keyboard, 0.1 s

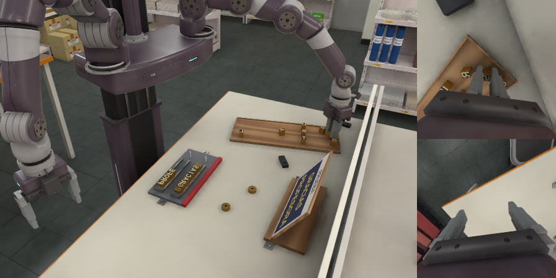R -360 577 567, 0 100 1, 69 -1 73, 94. L 446 716 1074, -1 100 1, 33 1 -94, 19. Base. Camera 751, -1 57 82, 100 2 0

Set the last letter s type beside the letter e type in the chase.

L> r10 x19
